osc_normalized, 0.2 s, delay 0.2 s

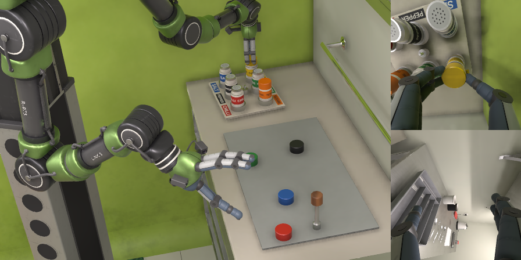R 532 -257 405, 98 -6 -20, 20 -2 98, 126, tips 0 -75 146, 12 74 147, -12 74 147. L 275 802 107, 1 -4 -100, -21 98 -4, 34, tips 0 24 144, 12 -27 146, -12 -27 146. Base. Camera 836 -1209 1246, -31 76 -57, 95 31 -10

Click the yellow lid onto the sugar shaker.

[-0.001, -0.003, 0.000, 0.000, 0.000, 0.000, -1.00, 0.000, 0.000, 0.000, 0.000, 0.000, 0.000, 0.000, 0.000, 0.000, -0.001, -0.004, -0.049, 0.000, 0.000, 0.000, 0.70, 0.000, 0.000, 0.000, 0.000, 0.000, 0.000, 0.000, 0.000, 0.000, 0.000, 0.000, 0.000]
